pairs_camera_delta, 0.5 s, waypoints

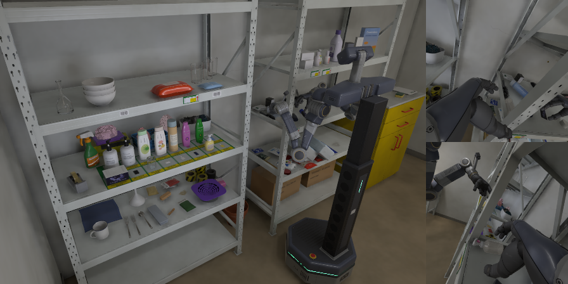R 670 -260 2209, -37 92 13, -86 -29 -42, 69, tips 15 4 124, 24 89 126, 6 89 126, -10 40 66, -22 39 60. L 462 -226 1990, 59 14 80, 74 32 -60, 90, tips 15 5 125, 24 -99 126, 6 -99 126, -10 -40 66, -22 -39 59. Base. Camera 942, 0 -88 -47

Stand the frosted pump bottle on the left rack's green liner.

R: position x=-110 y=+28 z=+37 rotation rx=+9.6 ry=-16.5 rz=-3.2 thumb thumb_x=+0 thumb_y=+0 thumb_z=+0 index index_x=+0 index_y=+0 index_z=+0 middle middle_x=+0 middle_y=+0 middle_z=+0 ring ring_x=+0 ring_y=+0 ring_z=+0 little little_x=+0 little_y=+0 little_z=+0 | L: position x=-1 y=+0 z=+0 grip=+1 thumb thumb_x=+0 thumb_y=+0 thumb_z=+0 index index_x=+0 index_y=+0 index_z=+0 middle middle_x=+0 middle_y=+0 middle_z=+0 ring ring_x=+0 ring_y=+0 ring_z=+0 little little_x=+0 little_y=+0 little_z=+0
